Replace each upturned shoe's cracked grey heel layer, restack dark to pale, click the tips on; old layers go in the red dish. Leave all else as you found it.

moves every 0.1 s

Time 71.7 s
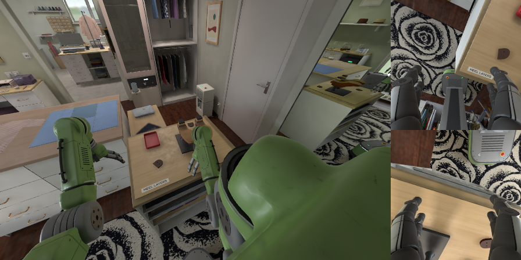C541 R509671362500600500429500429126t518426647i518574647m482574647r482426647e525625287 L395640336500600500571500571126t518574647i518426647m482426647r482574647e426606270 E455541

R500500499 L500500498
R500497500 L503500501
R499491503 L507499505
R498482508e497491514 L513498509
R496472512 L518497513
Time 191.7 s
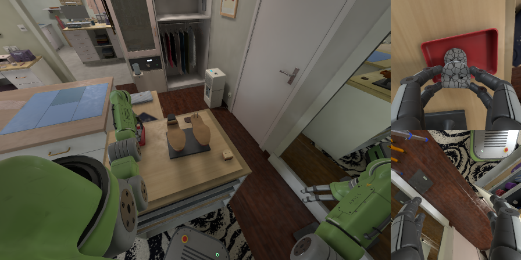C547 R634650285500600500406500534126t518426647i518574647m482574647r482426647e577616241 L408659388501600500490500599048t519532646i518468646m482466646r482534646e436609316 E520547

L489511497500494501500
L495506498
hold
hold
hold
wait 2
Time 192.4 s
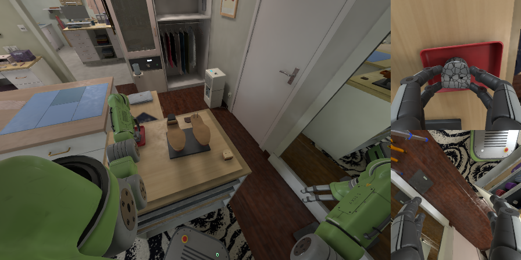C547 R634650285500600500406500534126t518426647i518574647m482574647r482426647e576616241 L405662387500600500485500599048t519532646i518468646m482466646r482534646e434610316 E520547

L501499500
hold
hold
hold
L500507499
L500513499
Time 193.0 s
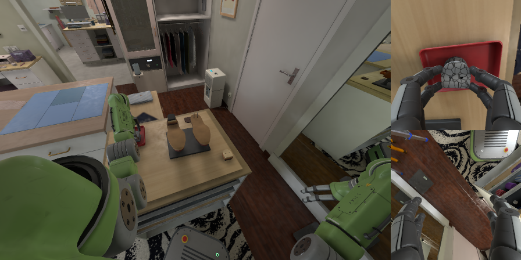C547 R634650285500600500406500534126t518426647i518574647m482574647r482426647e576616241 L405662387500600500485500599048t519532646i518468646m482466646r482534646e434610317 E520547

L500515499
L500513499501501500500t500491499i500512498m500513498r500487498
L500508498t500497500i500504500m500504500r500495500
L500503498t500501500i500499500m500499500r500501500
Lt500501500i500499500m500499500r500501500
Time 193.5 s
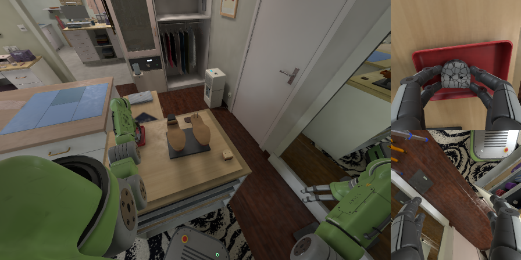C547 R634650285500600500406500534126t518426647i518574647m482574647r482426647e576616241 L405668387500600500486500599050t519533647i518467647m482465647r482535647e435613316 E520547

Lt500502500i500498500m500498500r500502500
Lt500502500i500498500m500498500r500502500
Lt500506500i500494500m500495500r500505500
Lm500496500
Lr500502500
Lm500499500
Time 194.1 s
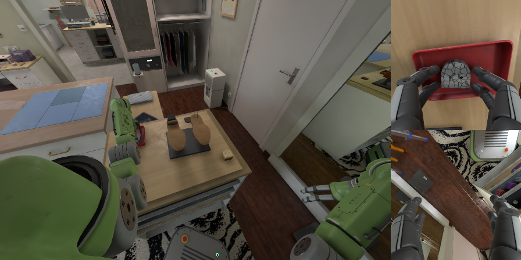C547 R634650285500600500406500534126t518426647i518574647m482574647r482426647e576616241 L405668387500600500486500599063t519540647i518460647m482460647r482540647e435613316 E520547

hold
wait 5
L500493499
L500486499
L496476499
L490468499
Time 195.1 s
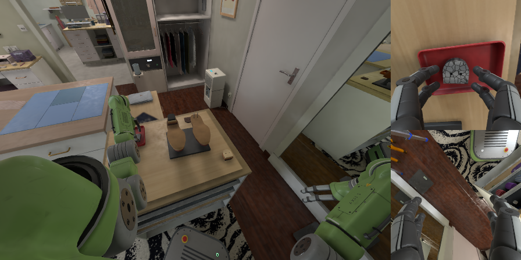C547 R634650285500600500406500534126t518426647i518574647m482574647r482426647e576616241 L404662387500600500486500599064t519540647i518460647m482460647r482540647e434610316 E520547

L479461500
L471457499
L466456499
L466458499
L471464499
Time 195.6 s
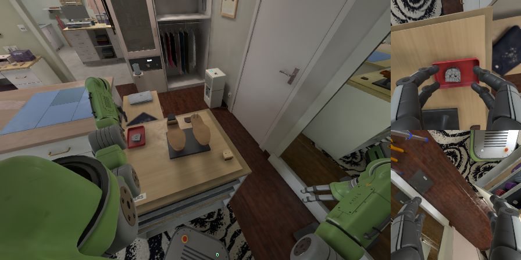C547 R634650285500600500406500534126t518426647i518574647m482574647r482426647e577616241 L389639388501600500486500599064t519540647i518460647m482460647r482540647e425593321 E520547

L477471499
L484479499
L490487499
L496494498
hold
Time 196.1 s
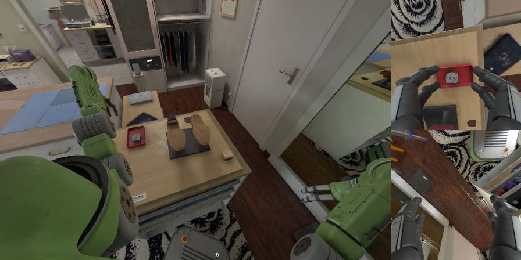C547 R634650285500600500406500534126t518426647i518574647m482574647r482426647e577616241 L381629388501600500486500599064t519540647i518460647m482460647r482540647e420583322 E520547

L501500499
hold
B501499499
B506495492
B515487480
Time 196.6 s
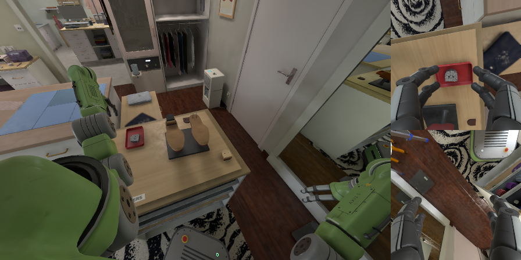C547 R635649285500600500406500534126t518426647i518574647m482574647r482426647e577616242 L382629388501600500486500599064t519540647i518460647m482460647r482540647e420583322 E520547

B525477467
B533468455
B540462447
B543460442
B542460442
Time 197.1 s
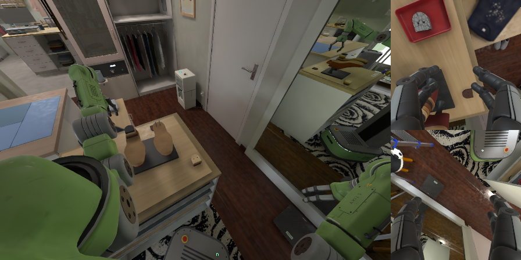C547 R635650284500600500406500534126t518426647i518574647m482574647r482426647e577616241 L382629388500600500486500599064t519540647i518460647m482460647r482540647e420583322 E520547

B539462445
B534467453
B527474463
B518484475
B508493489
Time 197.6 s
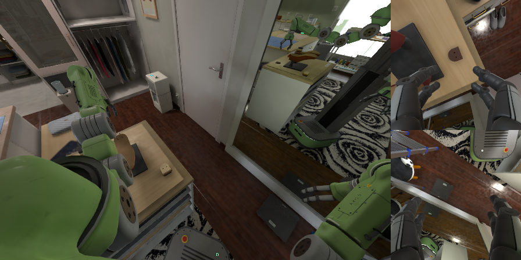C547 R633651284499600500406499534126t518426647i518574647m482574647r482426647e573616240 L380628387499600500486500599064t519540647i518460647m482460647r482540647e416583321 E520547

hold
hold
hold
hold
hold
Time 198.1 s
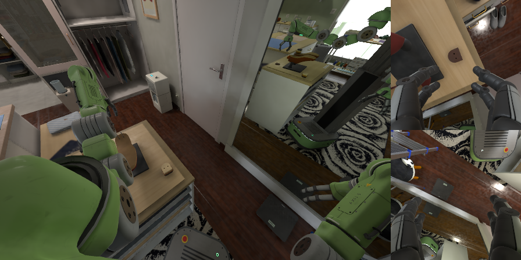C547 R634649285500600500406500534126t518426647i518574647m482574647r482426647e578616241 L381629388501600500486500599064t519540647i518460647m482460647r482540647e421583323 E520547

hold
hold
hold
hold
L499503498500496500500t499502500i500499500m500499500r500501500
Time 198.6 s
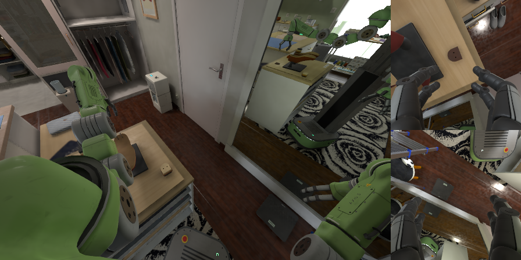C547 R634650285500600500406500534126t518426647i518574647m482574647r482426647e577616241 L381629388500600500485500599064t519540647i518460647m482460647r482540647e420583322 E520547

L500506499500490500500
L501511499500484500500
L500515498500477500500i500499500
L498519497500470500500
L496523497500465500500
